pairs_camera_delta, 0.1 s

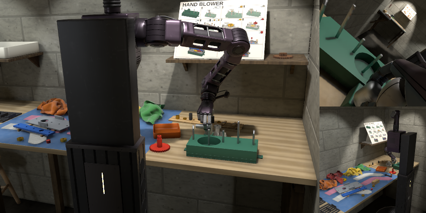R 210 90 1408, 3 98 20, -33 20 -92, 26, tips 12 20 104, 20 59 105, 5 58 105, -8 36 47, -18 35 43. Base. Camera 579, -4 -96 -29

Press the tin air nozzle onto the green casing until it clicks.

position x=+0 y=+0 z=+0 rotation rx=+0.1 ry=+0.0 rz=+0.0 grip=-13 thumb thumb_x=+0 thumb_y=-1 thumb_z=+0 index index_x=+0 index_y=+1 index_z=+0 middle middle_x=+0 middle_y=+1 middle_z=+0 ring ring_x=+0 ring_y=+0 ring_z=+0 little little_x=+0 little_y=+0 little_z=+0 | base forward=+0 left=+0 turn_left=+0.0
